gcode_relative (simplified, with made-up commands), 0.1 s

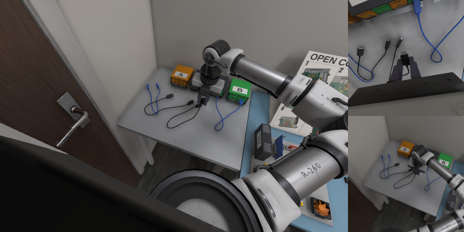R 679 74 88, 1 4 -100, -2 -100 -4, 19. Camera 237 27 574, 54 22 -81, 37 -93 0

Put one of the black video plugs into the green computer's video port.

G91 G1 X12.1 Y-17.5 Z0.2 A1.2 B-0.5 C0.2 S9.7
